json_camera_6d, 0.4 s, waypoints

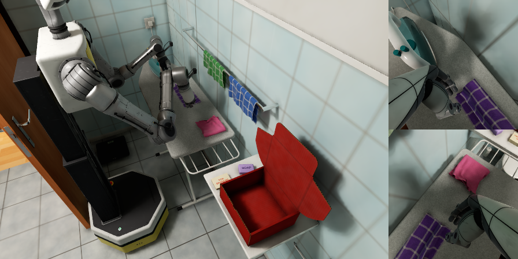R -34 -186 1468, -13 2 99, 43 90 3, 27, tips 15 29 135, 25 72 136, 6 73 136, -11 73 132. L -151 -366 1663, 42 91 4, 11 -1 -99, 27, tips 15 -29 134, 25 -72 135, 7 -73 135, -11 -73 131. Base. Camera 999, -6 -71 -70
{"right": {"position": [-0.034, -0.186, 1.468], "rotation": [0.895, -0.430, 0.122, 0.429, 0.903, 0.034], "gripper": 0.027, "thumb": [0.015, 0.029, 0.135], "index": [0.025, 0.072, 0.136], "middle": [0.006, 0.073, 0.136], "ring": [-0.011, 0.073, 0.132]}, "left": {"position": [-0.151, -0.366, 1.663], "rotation": [0.899, -0.424, 0.107, 0.115, -0.008, -0.993], "gripper": 0.027, "thumb": [0.015, -0.029, 0.134], "index": [0.025, -0.072, 0.135], "middle": [0.007, -0.073, 0.135], "ring": [-0.011, -0.073, 0.131]}, "base": [0.000, 0.000, 0.000]}

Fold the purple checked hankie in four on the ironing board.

{"right": {"position": [-0.036, -0.189, 1.471], "rotation": [0.839, -0.520, 0.160, 0.527, 0.850, 0.000], "gripper": 0.026, "thumb": [0.015, 0.029, 0.135], "index": [0.025, 0.072, 0.136], "middle": [0.006, 0.073, 0.136], "ring": [-0.011, 0.072, 0.132]}, "left": {"position": [-0.150, -0.364, 1.660], "rotation": [0.924, -0.383, 0.006, 0.039, 0.078, -0.996], "gripper": 0.027, "thumb": [0.015, -0.029, 0.134], "index": [0.025, -0.072, 0.135], "middle": [0.007, -0.073, 0.135], "ring": [-0.011, -0.073, 0.131]}, "base": [0.000, 0.001, 0.000]}
